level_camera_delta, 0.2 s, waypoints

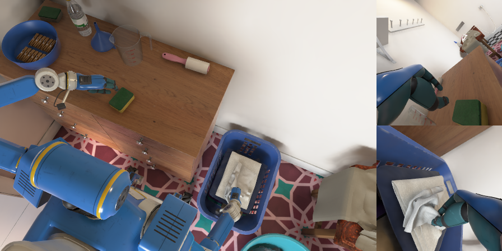R 318 1522 164, 37 93 0, 16 -6 99, 0, tips 14 39 126, 16 54 126, 6 43 71. L -277 862 484, 41 89 21, -90 43 -8, 10, tips 15 -29 124, 15 -65 125, 6 -43 74. Base. Camera 1791, 2 93 37, 100 -2 0

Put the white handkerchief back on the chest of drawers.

R500495498501500500501t501517494i503484494m500500495 L500500501501501501499t500501500i500500500m500500500 B500501500
